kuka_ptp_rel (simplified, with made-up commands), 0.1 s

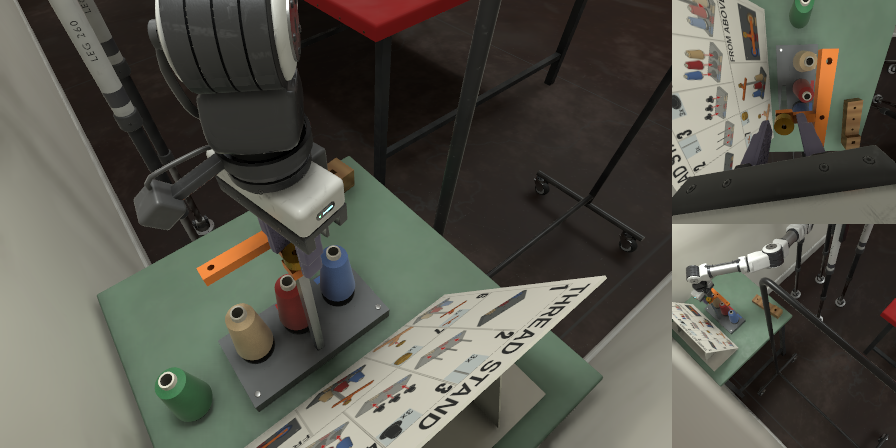R joints -34 111 104 63 -115 -88 -138, 879 32 1052, 0 1 -100, -93 -38 0, 35. Torso joints 674. Base. Camera 1108 -9 1379, -58 22 -79, 43 90 -7

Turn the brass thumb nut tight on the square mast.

GRIP(3.0)
